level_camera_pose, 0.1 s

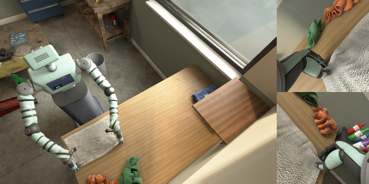R -453 1327 46, -2 100 4, 52 4 -85, 14, tips 13 23 105, 18 50 105, 3 50 105. L -122 1327 249, -2 100 3, -52 -4 85, 13, tips 13 -24 105, 17 -49 106, 4 -50 106. Base. Camera 1342, 2 88 48, 100 -3 0
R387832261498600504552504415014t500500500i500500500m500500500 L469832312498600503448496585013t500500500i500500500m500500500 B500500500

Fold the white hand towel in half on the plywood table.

R387832261498600504552504415000t500506500i500495500m500496501 L469832312498600504448496585000t500492499i500507499m500506499
